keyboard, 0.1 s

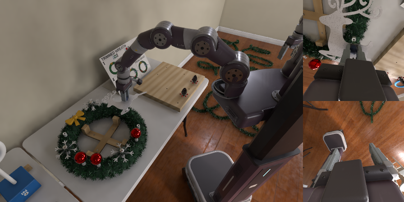R 862 586 1019, 0 100 0, 96 0 28, 94. L -150 717 767, -3 100 -2, 39 3 92, 22. Base. Camera 1652, 0 70 72, 100 0 0

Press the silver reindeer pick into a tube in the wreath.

L> a1 f5 x22
